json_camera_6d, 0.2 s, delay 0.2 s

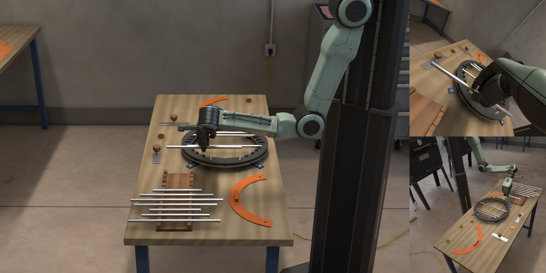R -4 34 2196, 0 77 64, 1 -64 77, 6, tips 19 43 148, 30 68 150, 7 68 149, -13 51 67. Base. Camera 1140, 0 -89 -45
{"arm": {"position": [-0.004, 0.034, 2.196], "rotation": [-1.000, -0.002, 0.006, 0.006, -0.642, 0.767], "gripper": 0.006, "thumb": [0.019, 0.043, 0.148], "index": [0.030, 0.068, 0.150], "middle": [0.007, 0.068, 0.149], "ring": [-0.013, 0.051, 0.067]}, "base": [0.000, 0.000, 0.000]}

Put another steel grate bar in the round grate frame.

{"arm": {"position": [0.050, 0.004, 2.271], "rotation": [-1.000, -0.004, 0.010, 0.010, -0.743, 0.670], "gripper": 0.000, "thumb": [0.022, 0.065, 0.140], "index": [0.028, 0.056, 0.145], "middle": [0.007, 0.058, 0.145], "ring": [-0.013, 0.052, 0.067]}, "base": [0.000, 0.000, 0.000]}
